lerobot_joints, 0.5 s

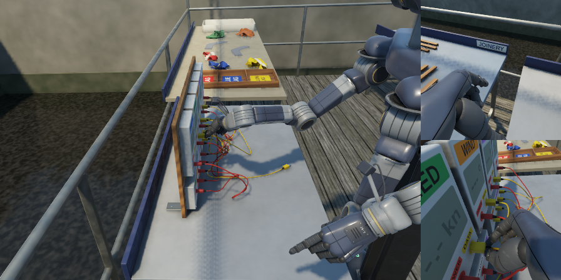R joints -23 59 -29 50 -29 -96 136, 666 -14 208, 68 7 -73, 8 -100 -3, 0, tips 12 41 122, 16 56 125, 7 45 63, -10 43 57, -22 41 51. L joints 57 22 29 122 44 -115 6, 293 461 244, 49 -37 -79, -64 -77 -3, 71, tips 15 12 123, 15 -106 124, 7 -44 74, -10 -40 66, -22 -39 60. Torso joints 614. Base. Camera 390 963 809, 22 -82 -53, -97 -24 -3
{"right_j1.pos": -22.6, "right_j2.pos": 58.5, "right_j3.pos": -28.6, "right_j4.pos": 49.6, "right_j5.pos": -28.5, "right_j6.pos": -96.1, "right_j7.pos": 135.8, "right_grip.pos": 0, "right_thumb_x.pos": 11.9, "right_thumb_y.pos": 40.5, "right_thumb_z.pos": 122.1, "right_index_x.pos": 16.4, "right_index_y.pos": 56.3, "right_index_z.pos": 125.3, "right_middle_x.pos": 6.9, "right_middle_y.pos": 44.8, "right_middle_z.pos": 63.3, "right_ring_x.pos": -10.0, "right_ring_y.pos": 42.8, "right_ring_z.pos": 56.6, "right_little_x.pos": -21.7, "right_little_y.pos": 41.4, "right_little_z.pos": 51.3, "left_j1.pos": 56.6, "left_j2.pos": 21.8, "left_j3.pos": 29.3, "left_j4.pos": 122.3, "left_j5.pos": 44.2, "left_j6.pos": -115.1, "left_j7.pos": 6.3, "left_grip.pos": 74, "left_thumb_x.pos": 15.0, "left_thumb_y.pos": 11.5, "left_thumb_z.pos": 122.9, "left_index_x.pos": 15.2, "left_index_y.pos": -105.9, "left_index_z.pos": 123.6, "left_middle_x.pos": 6.6, "left_middle_y.pos": -43.7, "left_middle_z.pos": 74.1, "left_ring_x.pos": -10.1, "left_ring_y.pos": -40.0, "left_ring_z.pos": 66.0, "left_little_x.pos": -21.7, "left_little_y.pos": -38.8, "left_little_z.pos": 60.0, "t1.pos": 614.2, "forward.pos": 0.0, "left.pos": 0.0, "turn_left.pos": 0.0}

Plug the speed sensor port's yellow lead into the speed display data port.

{"right_j1.pos": -21.3, "right_j2.pos": 56.3, "right_j3.pos": -28.9, "right_j4.pos": 55.2, "right_j5.pos": -29.3, "right_j6.pos": -96.7, "right_j7.pos": 134.3, "right_grip.pos": 14, "right_thumb_x.pos": 15.1, "right_thumb_y.pos": 25.4, "right_thumb_z.pos": 124.6, "right_index_x.pos": 15.5, "right_index_y.pos": 68.0, "right_index_z.pos": 125.5, "right_middle_x.pos": 6.3, "right_middle_y.pos": 43.1, "right_middle_z.pos": 73.1, "right_ring_x.pos": -9.9, "right_ring_y.pos": 40.6, "right_ring_z.pos": 62.8, "right_little_x.pos": -21.3, "right_little_y.pos": 39.9, "right_little_z.pos": 57.5, "left_j1.pos": 53.0, "left_j2.pos": 18.6, "left_j3.pos": 27.3, "left_j4.pos": 119.9, "left_j5.pos": 48.7, "left_j6.pos": -114.0, "left_j7.pos": 1.9, "left_grip.pos": 42, "left_thumb_x.pos": 15.0, "left_thumb_y.pos": -11.8, "left_thumb_z.pos": 124.8, "left_index_x.pos": 15.2, "left_index_y.pos": -84.8, "left_index_z.pos": 125.6, "left_middle_x.pos": 6.6, "left_middle_y.pos": -43.8, "left_middle_z.pos": 74.2, "left_ring_x.pos": -10.2, "left_ring_y.pos": -39.9, "left_ring_z.pos": 65.8, "left_little_x.pos": -21.4, "left_little_y.pos": -38.7, "left_little_z.pos": 60.1, "t1.pos": 614.4, "forward.pos": 0.6, "left.pos": 0.2, "turn_left.pos": 0.1}
